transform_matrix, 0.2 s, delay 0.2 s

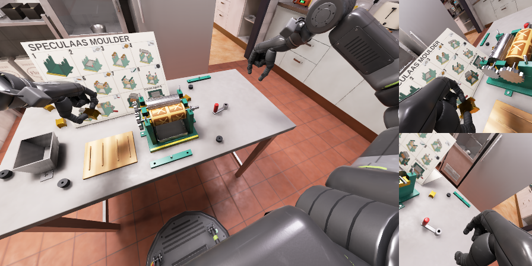R 484 -434 1012, 0 0 -100, 99 16 0, 23, tips 15 20 125, 15 73 126, 6 44 74, -10 40 66, -21 40 59. L 537 138 953, 9 -8 -99, -82 57 -12, 11, tips 18 -29 107, 18 -64 108, 6 -45 62, -10 -43 56, -22 -41 51. Base. Camera 140 -34 1266, 53 -29 -80, -40 -91 6
right matrix: -0.158 0.987 -0.001 0.484 0.987 0.158 0.002 -0.434 0.002 -0.001 -1.000 1.012; gripper: 0.023; thumb: 0.015 0.020 0.125; index: 0.015 0.073 0.126; middle: 0.006 0.044 0.074; ring: -0.010 0.040 0.066; little: -0.021 0.040 0.059
left matrix: -0.571 -0.816 0.089 0.537 -0.821 0.565 -0.079 0.138 0.014 -0.119 -0.993 0.953; gripper: 0.011; thumb: 0.018 -0.029 0.107; index: 0.018 -0.064 0.108; middle: 0.006 -0.045 0.062; ring: -0.010 -0.043 0.056; little: -0.022 -0.041 0.051
base: 0.000 0.000 0.000

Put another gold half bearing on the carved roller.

right matrix: -0.158 0.987 0.000 0.484 0.987 0.158 0.003 -0.434 0.003 0.000 -1.000 1.013; gripper: 0.024; little: -0.022 0.040 0.059
left matrix: -0.866 -0.489 0.106 0.519 -0.498 0.861 -0.103 0.070 -0.041 -0.142 -0.989 0.968; gripper: 0.000; thumb: 0.018 -0.036 0.104; index: 0.019 -0.056 0.104; middle: 0.006 -0.045 0.063; little: -0.021 -0.041 0.051
